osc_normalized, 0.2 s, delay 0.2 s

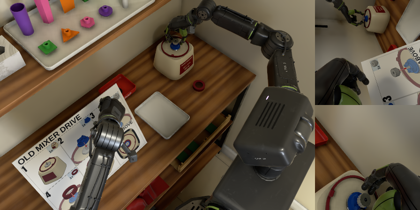R 586 -433 166, 0 0 -100, 98 21 0, 34, tips 15 22 124, 24 72 125, 6 71 125, -10 41 65, -22 39 59. L 512 93 294, 69 5 -72, -8 100 0, 30, tips 15 -15 124, 15 -78 126, 7 -43 74, -10 -40 66, -21 -39 60. Base. Camera 75 409 1144, 32 -45 -84, -80 -60 1

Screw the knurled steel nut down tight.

[0.001, -0.003, -0.004, -0.012, 0.004, 0.495, 0.30, 0.000, 0.000, 0.000, 0.000, 0.000, 0.000, 0.000, 0.000, 0.000, 0.000, 0.000, 0.000, 0.000, 0.000, 0.000, 0.000, 0.000, 0.000, 0.000, 0.000, 0.000, 0.37, 0.000, 0.000, 0.000, 0.000, 0.000, 0.000, 0.000, 0.000, 0.000, 0.000, 0.000, 0.000, 0.000, 0.000, 0.000, 0.000, 0.000, 0.000]
